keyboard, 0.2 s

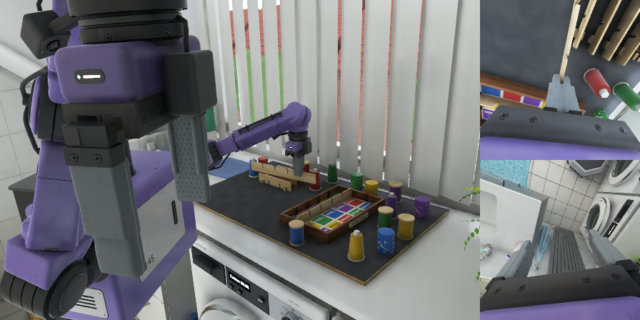R -66 128 255, 0 100 0, 32 0 95, 94. L 172 515 1293, 0 100 0, 64 0 76, 3. Base. Camera 622, -2 33 94, 100 7 0

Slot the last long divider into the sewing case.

L> d16 r5 s14 q8 x3
